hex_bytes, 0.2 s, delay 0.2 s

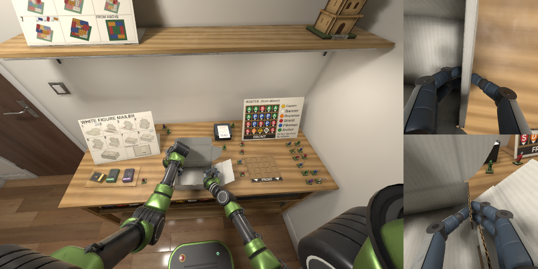R 62 854 432, 8 50 87, 100 0 -9, 0, tips 0 -7 144, 12 7 146, -12 6 145. L -162 864 421, 8 100 -5, -100 7 -5, 11, tips 0 7 143, 12 -21 145, -12 -22 145. Base. Head -5 50. Camera 894, 0 76 65, 100 0 0

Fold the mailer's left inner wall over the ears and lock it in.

800800800800800800FFF8008008008008008008008008007FD804802800800800FFF8007E17F680081D7FC8008207EF800800800800800
